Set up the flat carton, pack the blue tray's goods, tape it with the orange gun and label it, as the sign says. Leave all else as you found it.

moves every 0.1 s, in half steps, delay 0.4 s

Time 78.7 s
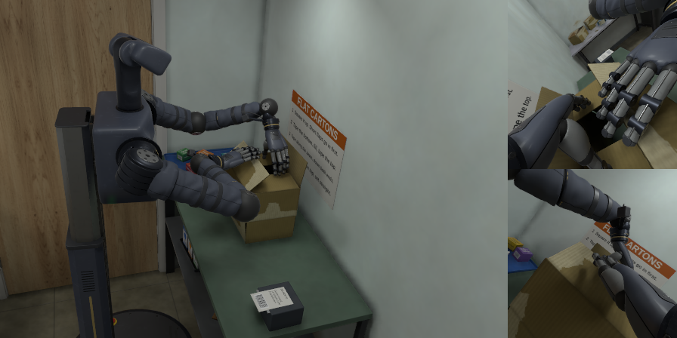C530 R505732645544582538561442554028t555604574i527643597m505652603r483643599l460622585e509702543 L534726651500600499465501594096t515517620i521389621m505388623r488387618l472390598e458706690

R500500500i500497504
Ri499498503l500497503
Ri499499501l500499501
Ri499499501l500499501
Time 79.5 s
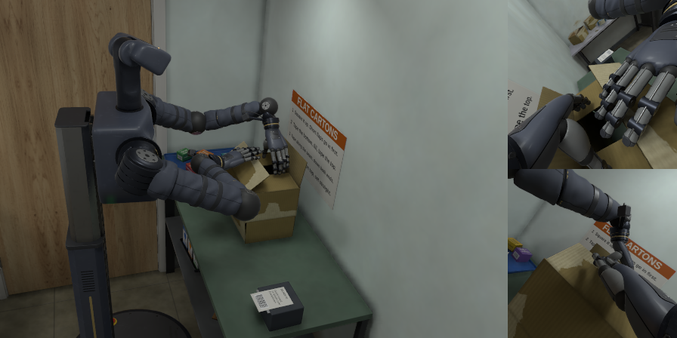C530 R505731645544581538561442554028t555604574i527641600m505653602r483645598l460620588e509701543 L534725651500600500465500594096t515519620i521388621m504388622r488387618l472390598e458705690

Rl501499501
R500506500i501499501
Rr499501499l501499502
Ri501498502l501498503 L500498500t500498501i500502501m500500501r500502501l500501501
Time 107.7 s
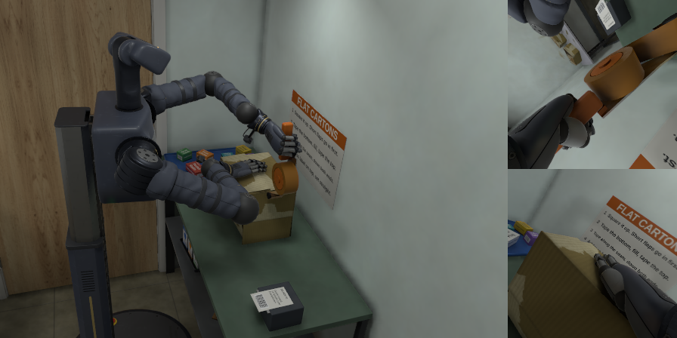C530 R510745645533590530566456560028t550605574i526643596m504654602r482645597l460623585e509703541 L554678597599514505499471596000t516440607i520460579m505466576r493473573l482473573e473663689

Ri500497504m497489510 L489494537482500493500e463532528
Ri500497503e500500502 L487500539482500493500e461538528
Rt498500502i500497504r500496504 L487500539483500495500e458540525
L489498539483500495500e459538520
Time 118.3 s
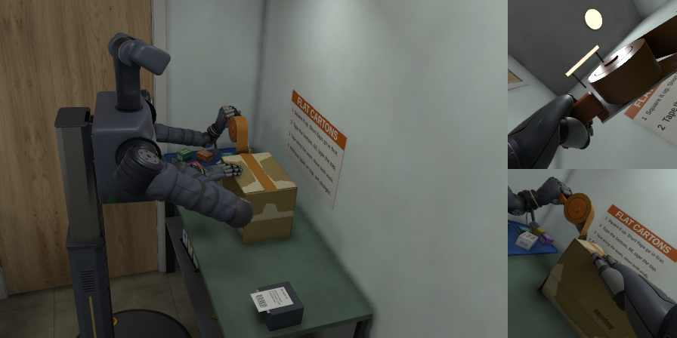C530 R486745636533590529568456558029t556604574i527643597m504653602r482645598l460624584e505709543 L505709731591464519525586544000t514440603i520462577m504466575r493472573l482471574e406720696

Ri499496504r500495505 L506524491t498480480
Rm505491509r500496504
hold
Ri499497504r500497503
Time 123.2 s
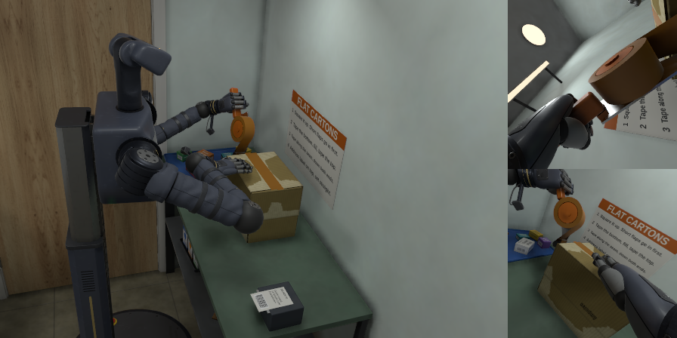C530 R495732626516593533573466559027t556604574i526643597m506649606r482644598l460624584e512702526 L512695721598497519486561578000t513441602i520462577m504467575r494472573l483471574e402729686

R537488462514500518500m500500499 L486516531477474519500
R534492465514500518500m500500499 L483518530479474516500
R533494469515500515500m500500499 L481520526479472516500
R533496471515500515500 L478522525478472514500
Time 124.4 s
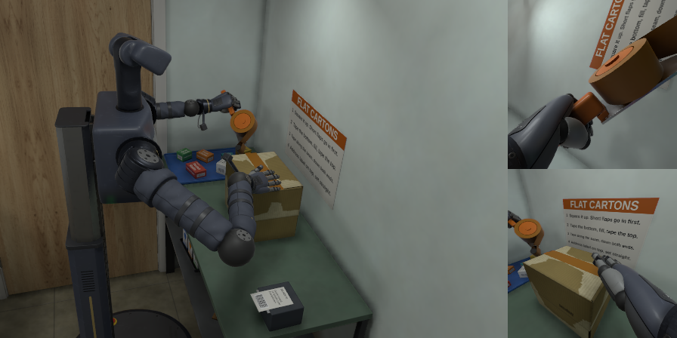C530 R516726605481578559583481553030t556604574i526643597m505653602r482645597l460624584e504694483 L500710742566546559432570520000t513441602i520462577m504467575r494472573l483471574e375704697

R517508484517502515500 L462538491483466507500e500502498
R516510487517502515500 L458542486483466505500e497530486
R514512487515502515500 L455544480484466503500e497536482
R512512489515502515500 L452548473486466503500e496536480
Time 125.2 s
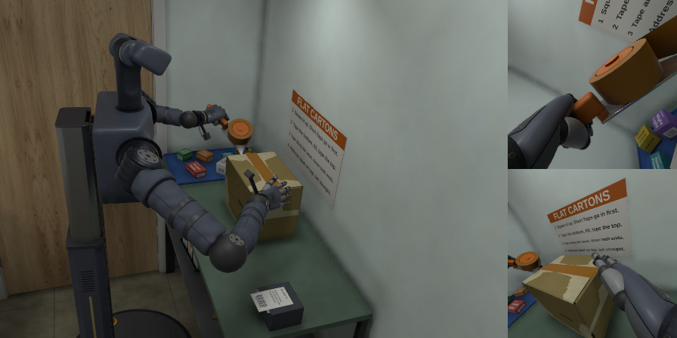C530 R524728599466556575587489548030t556604574i526643597m505653602r482645597l460624584e499691475 L483728741526568569426560469000t514440602i520462577m504466575r494472573l483471574e372697699

R497516496513504516500 L443554446487466494500e490560447
R496516499513506516500 L442554442486466492500e488558439
R494516499514506518500 L441556440488466490500e485554434
R492516500514506518500 L441556436488468488500e482550428
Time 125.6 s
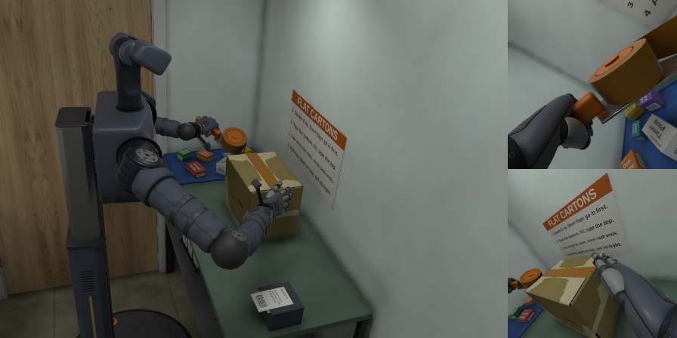C530 R526730598462543582589494545030t556604574i526643597m505653602r482645597l460624584e500689475 L471740733508574567437556446000t514440602i520462577m504466575r494472573l483471574e371706693

R488514502511508516500 L442554434488468488500e480542427
R483514505511508516500 L442552432489470488500e479534425
R479514506511508516500 L444552431489472486500e477526423
R477514507509510517500 L443552430489472486500e475520423
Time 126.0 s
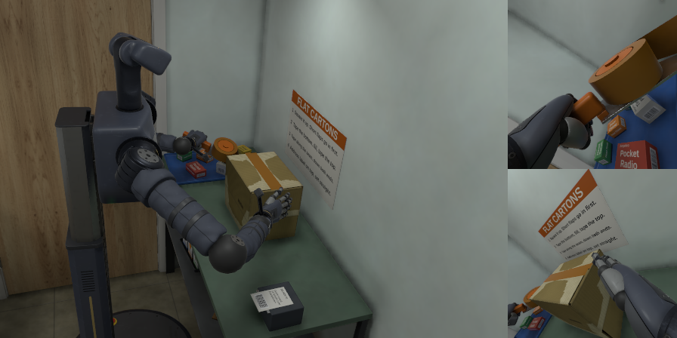C530 R526733598461529587591500541030t556604574i526643597m505653602r482645597l460624584e499692475 L458753721495579561456553427000t513440602i520462577m504466575r494472573l483471574e369719680

R473512507509510517500 L445550427489474484500e475514423
R471510510509512517500 L445548427489474484500e473506426
R467508510507512517500 L447548425488474482500e474500428
R465510507505514517500 L448548422488476482500
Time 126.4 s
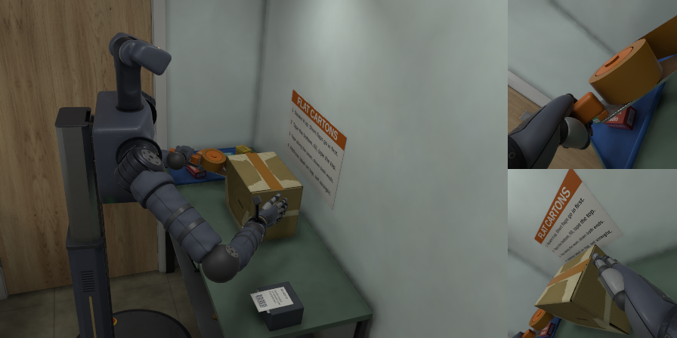C530 R522736599463517591593509536030t556604574i526643597m505653602r482645597l460624584e494702475 L445765706489585552478549416000t514440602i520462577m504466575r494471573l483471574e364726664

R469508506505514515500 L451544426488478482500
R480506502504510509500 L468528453493486487500
L490508482
L502498498
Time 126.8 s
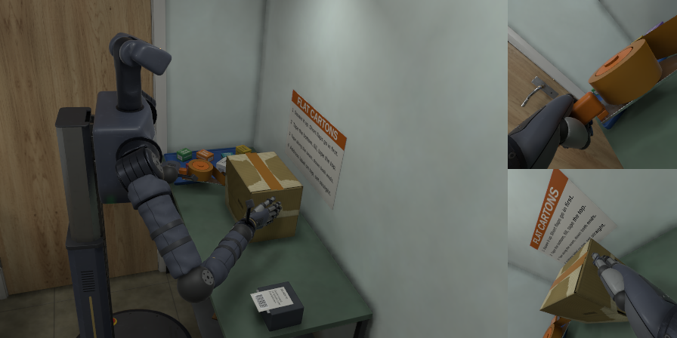C530 R516738601469507595594519530030t556604574i526643597m505653602r482645597l460624584e476722476 L434776690489590543500543410000t514440602i520462577m504466575r494471573l482471574e359728648

hold
hold
L498496500501500496500
hold
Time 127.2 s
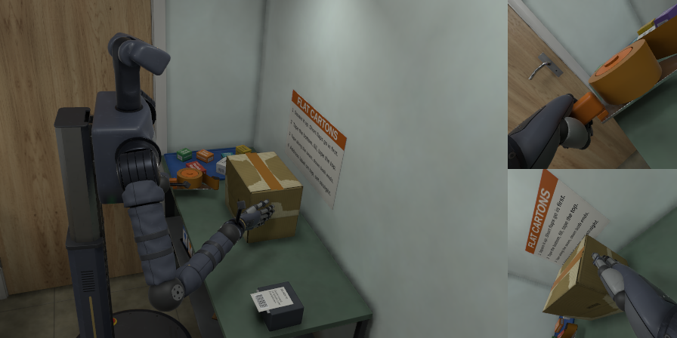C530 R512739602475503597594525524030t556604574i526643597m505653602r482645597l460624584e461733481 L427783679492592538513538409000t513440602i520462577m504466575r494471573l482471574e356727638

R498498500
hold
L500498500501500496500
hold
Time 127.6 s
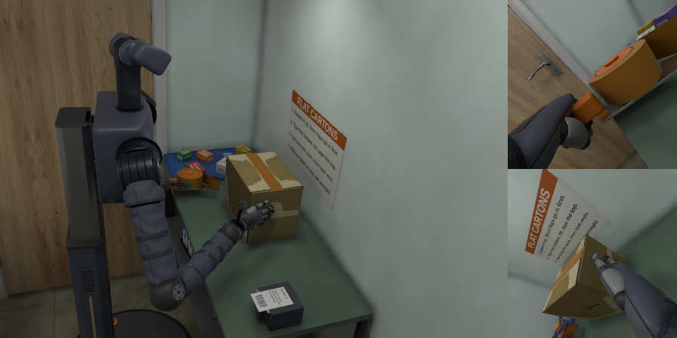C530 R512739602475503597594525524030t556604574i526643597m505653602r482645597l460624584e461733481 L427783680492592537513538408000t513440602i520462577m504466575r494471573l482471574e356727638

hold
L500518502506502499500
L499538506510506498500
L498546509510506498500e510508510
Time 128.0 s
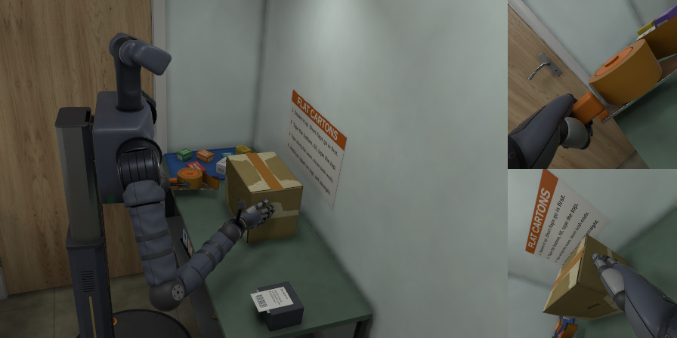C530 R512739602475503597594525524030t556604574i526643597m505653602r482645597l460624584e460734481 L427783680493592538513538409000t514440602i520462577m504466575r494471573l482471574e356727638

L498540509510506498500
L499530504
L500518500
R500500498
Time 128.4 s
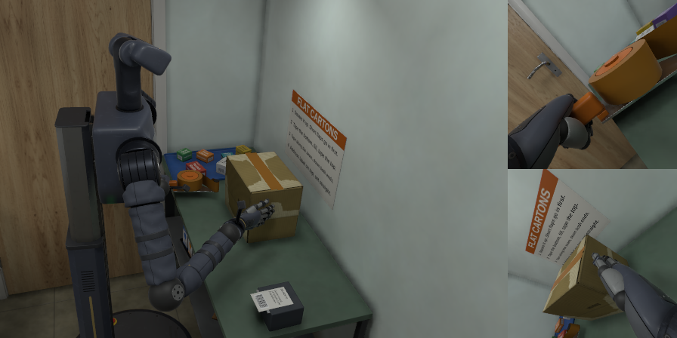C530 R512739602475503597594525524030t556604574i526643597m505653602r482645597l460624584e460734481 L427787681493591541511542410000t514440602i520462577m504466575r494471573l482471574e356728638

L500500498
L500498498
hold
hold
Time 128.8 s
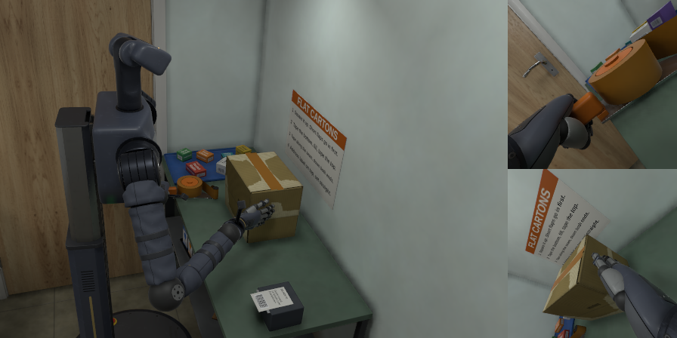C530 R512739602475503597594525524030t556604574i526643597m505653602r482645597l460624584e460734481 L427795682494589545509545411000t513440602i520462577m504466575r494472573l482471574e358729639

hold
L498496498
hold
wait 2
Lt479514508i500500504m501497509r499497509l499496508
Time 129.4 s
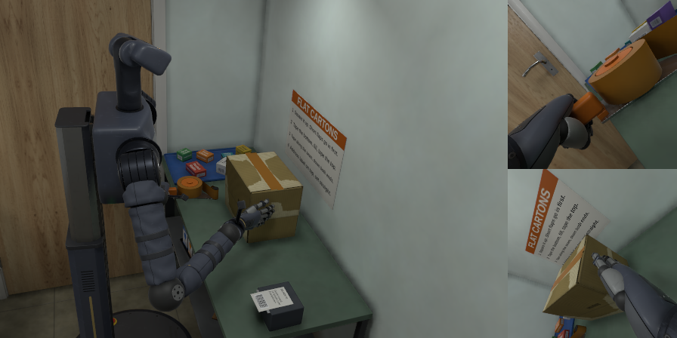C530 R512739602475503597594525524030t556604574i526643597m505653602r482645597l460624584e460734481 L427795682494589545509545411000t514440602i520462577m504466575r494471573l482471574e358729639

Lt478519508i501497507l498497508
Lt479519506i501497508m500497509r498497509l498497507
Lt484522502i501496508m500497509r498496509l498495507
Lt487528504i501496507m500496508r498496508l498495507
L498502500500500502500t494525505i501495507m501496508r498496508l498494507
Lt500518505i500495507m501495508r498495508l499494506
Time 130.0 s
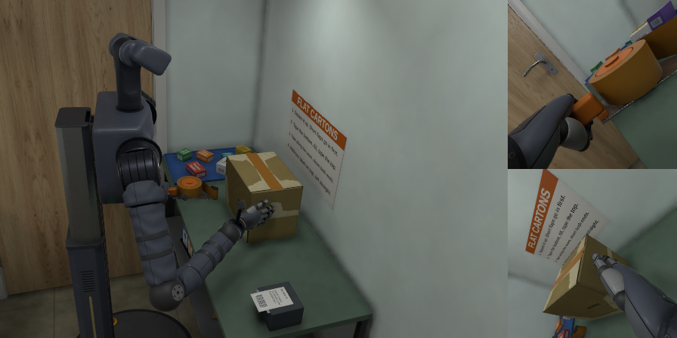C530 R512739602475503597594525524030t556604574i526643597m505653602r482645597l460624584e460734481 L427795682495589545509545411000t503452611i520462580m504466578r493470579l481469580e358729639

L500502500t502513504i500494507m500494508r499494508l500493506
Lt501510503i500494507m500494508r499494508l499493506
Lt500510502i500493507m500493508r500493508l499493506
Lt499509500i501493506m500493507r500492507l497493505
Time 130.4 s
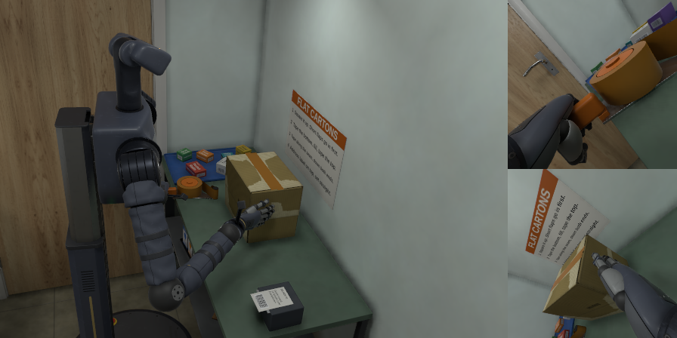C530 R512739602475503597594525524030t556604574i526643597m505653602r482645597l460624584e460734481 L426794682495589545509545411006t485480615i522457590m505461590r490465588l477464588e358729639

Lt499508500i500494505m500492507r500492507l495493505
Lt499506499i499506500m500506500r500504501l499502501
Lt499505499i499506501m500496505r499491506l495492504
Li500497504m500491506r499491506l495492504
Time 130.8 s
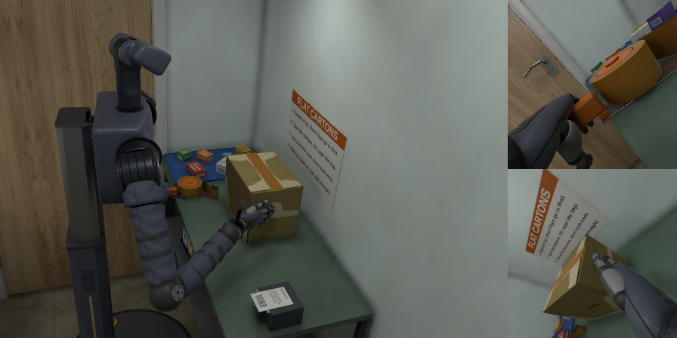C530 R512739602475503597594525524030t556604574i526643597m505653602r482645597l460624584e460734481 L427795682494589545509545411028t487495619i522450599m505454600r489458599l477456595e358729639

Li501492506m500491507r499491506l494492504
Lt500501500i500491506m500491506r500490505l495491503
Lm499490505r500490505l496492502
Li500497503m499490505r500489505l496493502
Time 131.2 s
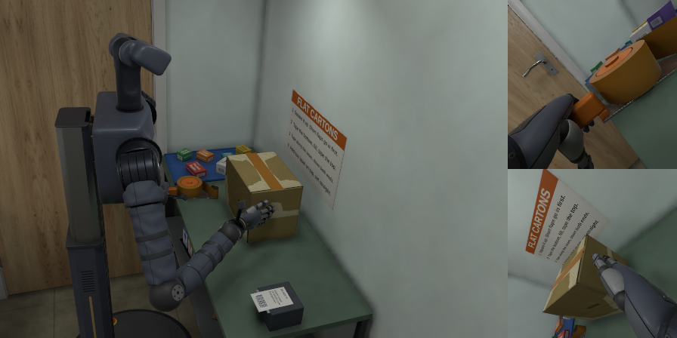C530 R512739602475503597594525524030t556604574i526643597m505653602r482645597l460624584e460734481 L427795682494589545509545411038t485504619i520450602m505453605r489454605l473452600e358729639

Li500498503m499489505r499489504l499495502
Li500498503m500492504r499490503l500496502
Li500498503m500494503r499492503l500497501
Li500497503m500496503r500494502l500496501
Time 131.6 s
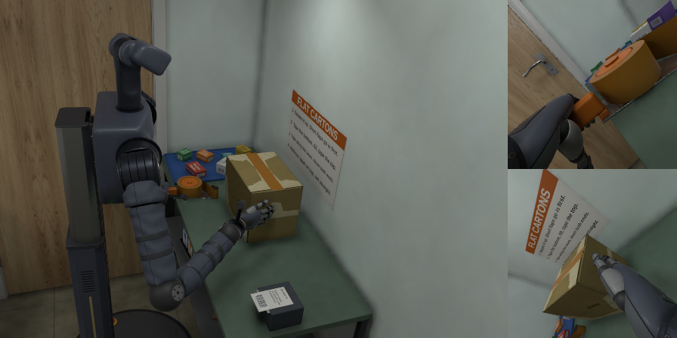C530 R512739602475503597594525524030t556604574i526643597m505653602r482645597l460624584e460734481 L427795682494589545509545411051t485506618i521441609m505439614r489439613l466439605e358729639

Li500497503m500497503r500496502l500496501
Li500497503m500497503r500496502
Lt519496506i500483509m500481504r500482503l503487503
Lt524501506i500462509m500478502r500478502l507470497
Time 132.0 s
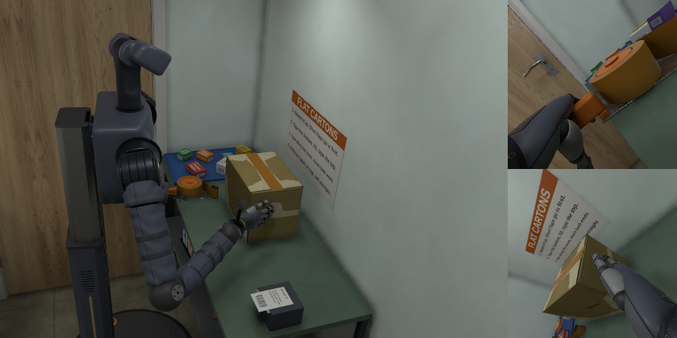C530 R512739602475503597594525524030t556604574i526643597m505653602r482645597l460624584e460734481 L427795682494589545509545411058t485506618i521439613m504427619r488427618l464433607e358729639

Lt520506503i500464506m500476501r500477500l505471495
Lt513508500m500483500l505483494
Lt509506499i500491498m500490500r500492499l503491495
Lt506503500r500495500
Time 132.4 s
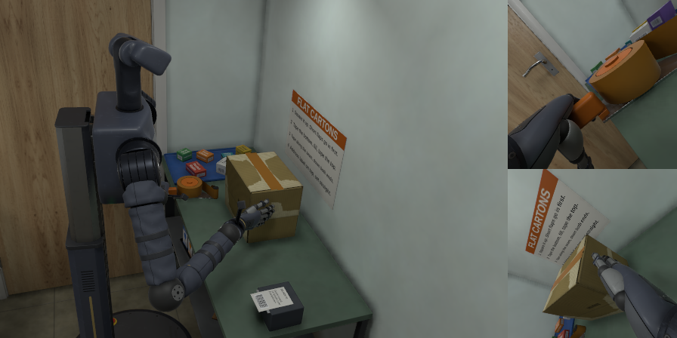C530 R512739602475503597594525524030t556604574i526643597m505653602r482645597l460624584e460734481 L427795682494589545509545411064t489506619i521432619m504420624r487419621l464427609e358729639

L500500498500500498500
L502498489491502498500
L503494483485504497500
L504492479481506496500
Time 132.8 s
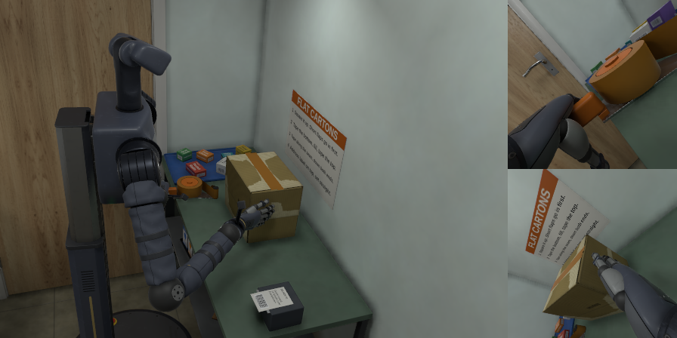C530 R512739602475503597594525524030t556604574i526643597m505653602r482645597l460624584e460734481 L427795682494589545509545411096t512512623i521396625m504394625r487396621l471398604e358729639

L504490477479506496500
L504490479479506496500
L504490479481506496500e486482513
L502478479487504498500e485484509
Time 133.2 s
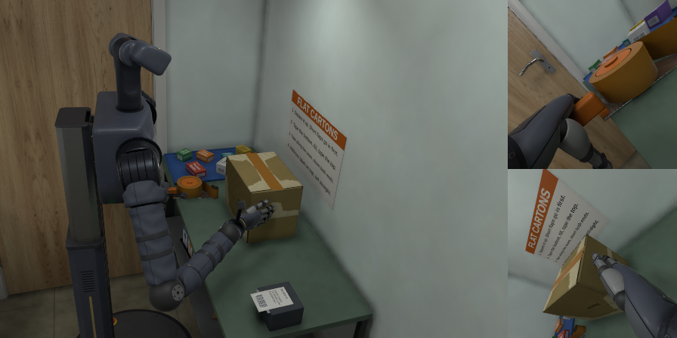C530 R512739602475503597594525524030t556604574i526643597m505653602r482645597l460624584e460734481 L427794679496592539508540409096t515513623i521394624m504393625r487392621l472395602e357728639

L500460482494502499500e488486500
L500442482e485484495
L500430482e484484493
L499424482e486486492
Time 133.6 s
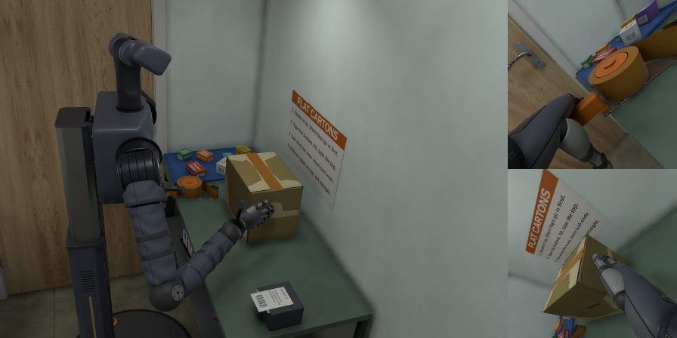C530 R512739602475502597594525524030t556604574i526643597m505653602r482645597l460624584e460734481 L428792674500597525505525403096t515513623i521394624m504393625r487392621l472395602e353724641

L499428484e489488494
L498456490
L500484498
hold
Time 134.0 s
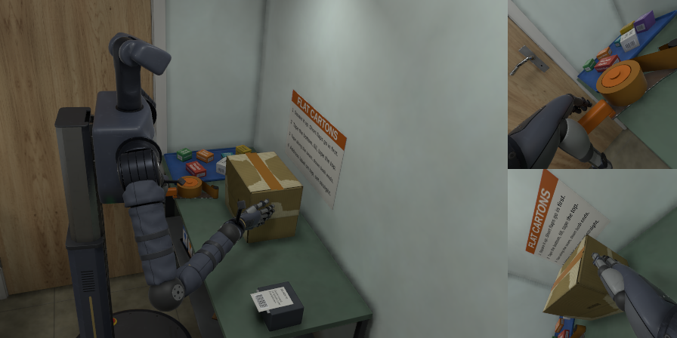C530 R512739602475502597594525524030t556604574i526643597m505653602r482645597l460624584e461733481 L428781670501598522504522403096t515513623i521394624m504393625r487392621l472395602e350721640

hold
hold
hold
R501502494502500500500 L536490526500502502500
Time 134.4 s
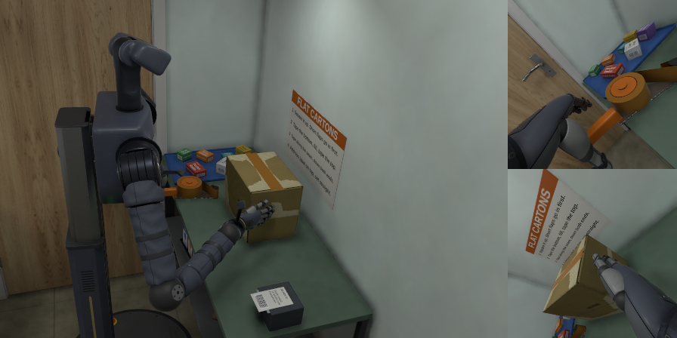C530 R512739602475502597594525524030t556604574i526643597m505653602r482645597l460624584e460734481 L428771668501597522504522403096t515513623i521394624m504393625r487392621l472395602e348719639

R504506489504500499500 L572480553501506506500
R506508487504500499500 L588474562497510505500e577566552
R506508487506500499500 L587470560492512502500e577552560
R503508485506500499500 L584466555487514496500e570538558
R503508483504502497500 L579464550484516489500e561526553
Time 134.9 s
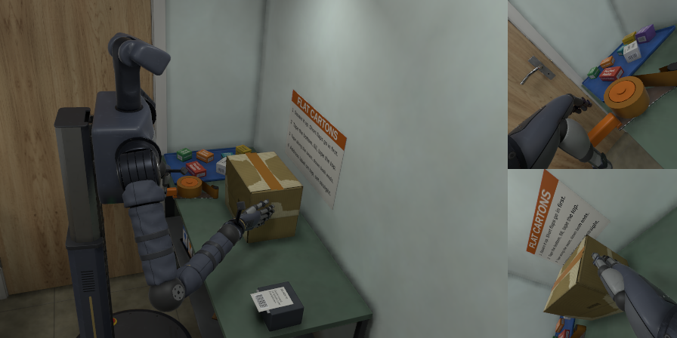C530 R512739601475502597594524524030t556604574i526643597m505653602r482645597l460624584e461733480 L433769671500597523503523403096t515513623i521394624m504393625r487392621l472395602e350721640

R501506485504502497500 L571464539479518484500e544514546
R499506486506502497500 L561464529476520482500
R499506486 L546468517476520480500
R495508487504504499500 L536472509475518478500
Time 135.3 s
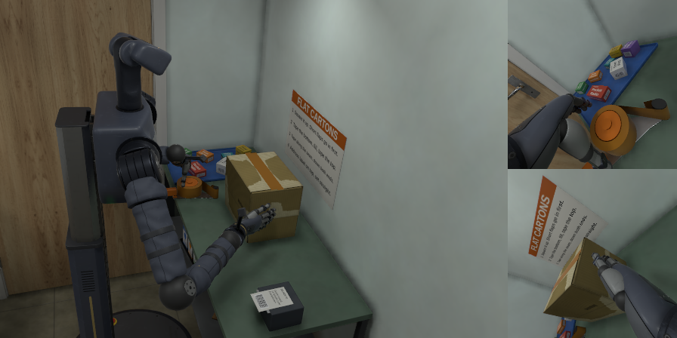C530 R513741598475498597594522525030t556604574i526643597m505653602r482645597l460624584e468726475 L451763684502599515494515401096t515513623i521394624m504393625r487392621l472395602e367733652

R492506489 L529476504475516476500
R490506492502504498500 L525478501475516476500
R491504496500506498500 L520482498475516476500
R488502500498506500500 L518484497475514476500
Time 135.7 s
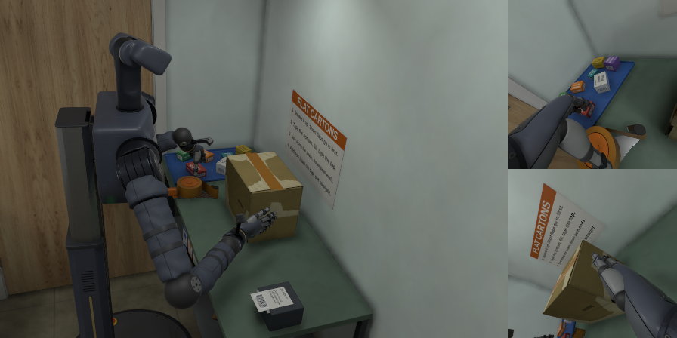C530 R513742595477496597595520524030t556604574i526643597m505653602r482645597l460624584e472721472 L464756689516599496481500402096t515513623i521394624m504393625r487392621l472395602e374735660

R486500503498504500500 L515484495475514476500
R487498505498504500500 L513484493475514476500
R491496506496504501500 L511486492477514474500e480490494
R493496505496504503500 L510488490477514474500e480490492
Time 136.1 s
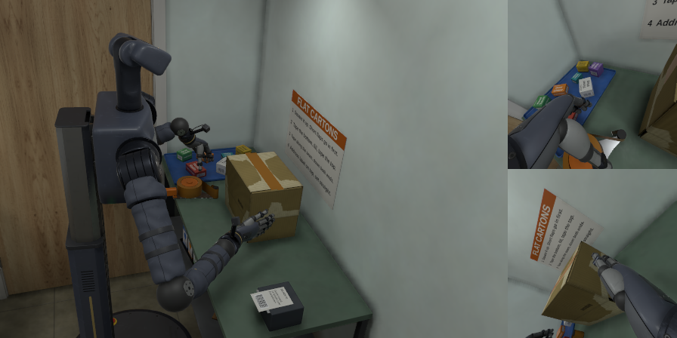C530 R511743594481495598596519520030t556604574i526643597m505653602r482645597l460624584e468723471 L470751688531592476468486406096t515513623i521394624m504393625r487392621l472395602e373734661

R491496506496502501500 L508490490477514474500e488494488
R493496503494502501500e440532536 L510490490477514474500e491498487
R498496502e451526532 L510492488477514474500e496502489
R502494502496500503500e474516523 L508492488477514474500e498504488
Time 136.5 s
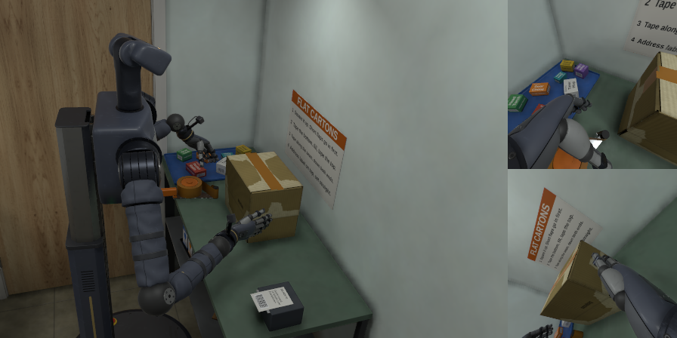C530 R509743595483498599597520517030t556604574i526643597m505653602r482645597l460624584e455731475 L473747686543579456454477414096t515513623i521394624m504393625r487392621l472395602e370733660

R507492503494498503500 L506494489477514474500e501506485
R508492500494498503500 L508494488479514474500
R510494498498496502500 L508496488479514474500
R514494497500494502500 L508498488479516474500
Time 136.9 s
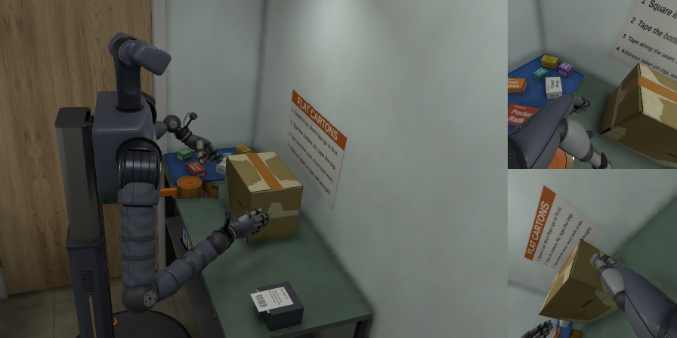C530 R508742595484501599596522515030t556604574i526643597m505653602r482645597l460624584e443738481 L475744683551560439441473424096t515513623i521394624m504393625r487392621l472395602e368732658

R515494495498494500500 L510500490478516472500
R515494495498496500500 L510500490480514471500
R515494495500496502500 L511502494480514471500
R513496493500494502500 L514504497482514471500
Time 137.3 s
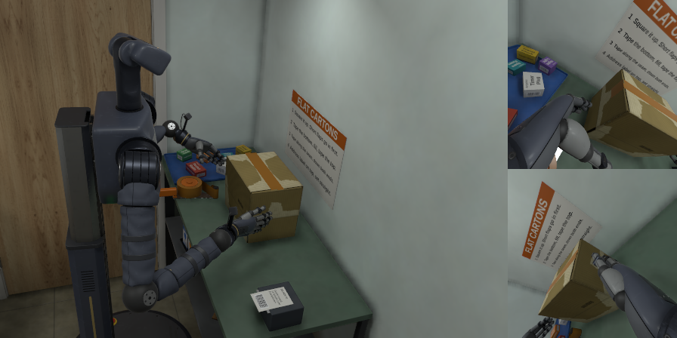C530 R510741595482503598596524517030t556604574i526643597m505653602r482645597l460624584e443739483 L477742680553539425428474436096t515513623i521394624m504393625r487392621l472395602e369734655

R515496493500494500500 L519510502484514471500
R515496493500494500500 L522512506488514472500
R509498496 L515508505493510483500
hold
